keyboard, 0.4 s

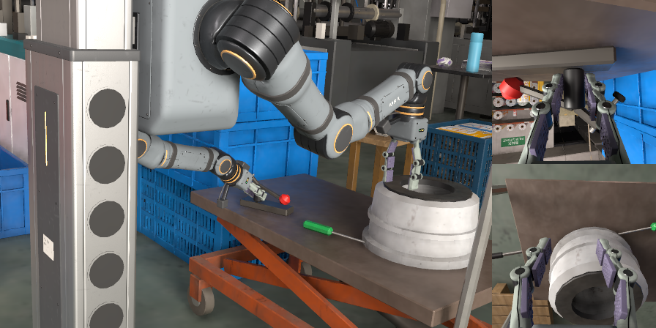R 373 365 1362, 0 100 0, -61 0 79, 60. L 62 549 1785, 52 57 64, -78 0 63, 27. Camera 594, 1 25 97, 100 -6 0

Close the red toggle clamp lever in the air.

R> d15 r32 w25 i8 q7 l3 L> d3 r32 s2 x27
